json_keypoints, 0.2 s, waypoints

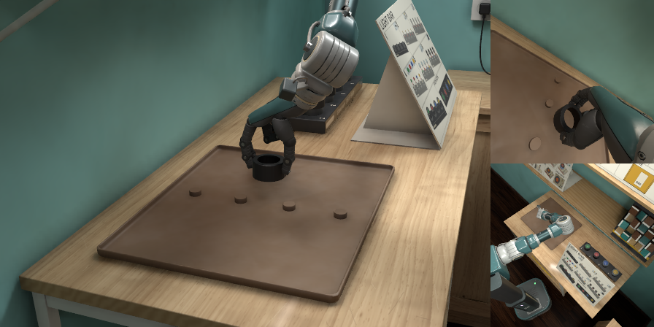R 359 -538 66, 1 -1 -100, 9 -100 1, 51, tips 15 13 125, 24 80 125, 6 79 125, -10 41 57, -21 41 52. Base. Camera 1167 64 494, -71 -58 -39, -62 78 -3
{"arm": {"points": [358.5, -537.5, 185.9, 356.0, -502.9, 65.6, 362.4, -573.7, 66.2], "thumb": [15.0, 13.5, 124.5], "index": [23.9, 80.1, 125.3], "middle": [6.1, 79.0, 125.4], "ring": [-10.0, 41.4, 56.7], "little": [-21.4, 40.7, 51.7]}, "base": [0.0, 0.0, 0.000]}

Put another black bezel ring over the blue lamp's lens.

{"arm": {"points": [327.1, -549.3, 223.5, 326.4, -522.2, 103.3, 327.6, -578.2, 103.7], "thumb": [16.1, 36.6, 120.4], "index": [22.8, 68.7, 123.5], "middle": [5.6, 67.0, 123.1], "ring": [-10.5, 41.8, 55.9], "little": [-21.1, 41.1, 50.8]}, "base": [0.0, 0.2, 0.000]}
